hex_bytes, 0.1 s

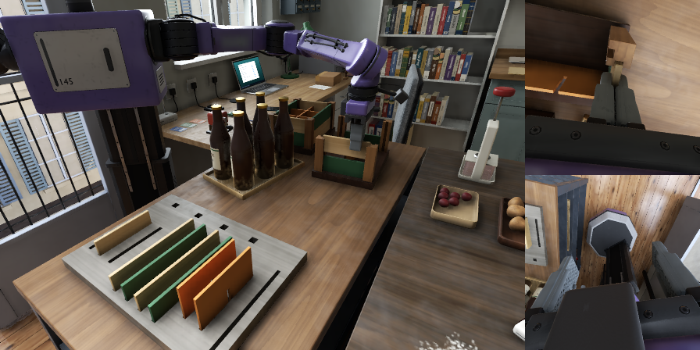R -671 33 544, 0 100 0, -97 0 22, 94. L 232 329 742, 0 100 0, -49 0 -87, 6. Base. Camera 446, -2 48 88, 100 4 0

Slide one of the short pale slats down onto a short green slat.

8008008008008008000008018028208057F77E5D1C800800800
